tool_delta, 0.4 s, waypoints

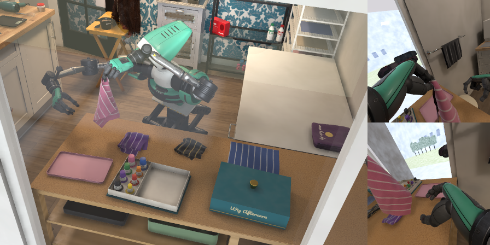R -478 1029 1478, 83 53 -16, -14 -9 -99, 51, tips 15 14 124, 24 79 126, 6 79 125, -10 40 66, -22 39 59. L -300 813 1421, -57 81 -14, 52 49 70, 0, tips 15 -39 125, 25 -47 125, 5 -50 126, -10 -43 56, -22 -42 51. Base. Camera 1993, 4 59 81, 100 -7 0

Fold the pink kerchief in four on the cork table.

R500500500500500500501t500500500i501500500m500500500r500500500l500500500 L506499499490516526500t502482494i497507497m500509495r500500500l501501500 B500500500
